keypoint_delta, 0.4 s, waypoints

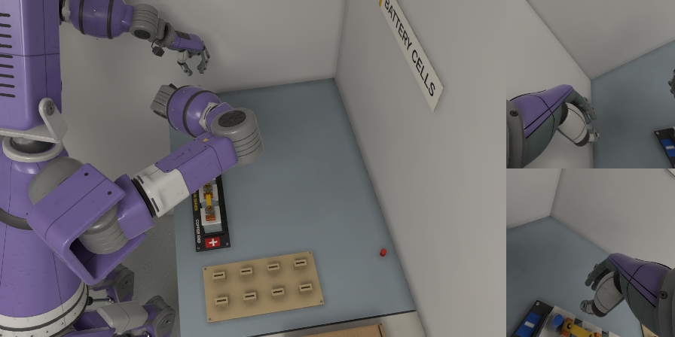R -139 1038 834, 2 100 2, 100 -2 7, 28, tips 15 25 124, 24 68 125, 6 68 125, -10 40 66. L -205 937 1023, 0 100 0, -90 0 -43, 18, tips 15 -30 124, 23 -63 125, 6 -63 126, -10 -40 66. Base. Camera 1179, -3 82 58, 100 4 0

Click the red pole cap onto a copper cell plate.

R618525411504501527511499498t500500500i500500500m500500500r500500500 L500500500t500500500i500500500m500500500r500500500 B500500500
